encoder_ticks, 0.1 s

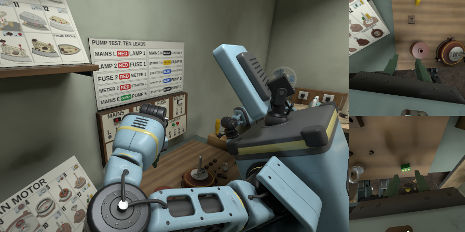R joints 138 60 -125 123 -75 85 45, 347 -309 63, -34 -8 -94, 21 -98 1, 42. L joints 149 68 -96 125 -77 91 42, 425 296 260, 25 -7 -97, -26 -97 0, 45. Torso joints 397. Base. Camera -31 664 651, 63 -70 -33, -74 -67 1
3622,2732,631,3449,1190,3020,2559,42,3741,2824,959,3471,1173,3088,2532,45,397,0,0,2048

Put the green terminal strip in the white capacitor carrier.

3603,2726,627,3444,1175,3004,2559,42,3741,2824,959,3471,1173,3089,2532,45,397,0,0,2048
